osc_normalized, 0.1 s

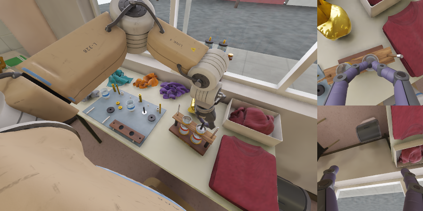R 460 -432 370, 40 -10 -91, 26 97 0, 126, tips 0 -74 146, 0 74 147. L 447 58 184, 31 -13 -94, -41 -91 -1, 4, tips 0 10 145, 0 -11 146. Base. Head 36 48. Camera 91 44 627, 54 39 -74, 59 -81 0

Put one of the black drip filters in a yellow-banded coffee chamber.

[0.000, 0.000, 0.000, 0.000, 0.000, 0.000, -1.00, 0.000, 0.000, 0.000, 0.000, 0.000, 0.000, 0.002, -0.001, -0.030, 0.000, -0.004, 0.000, 1.00, 0.000, 0.000, 0.000, 0.000, 0.000, 0.000, 0.000, 0.000, 0.000, 0.000, 0.000]
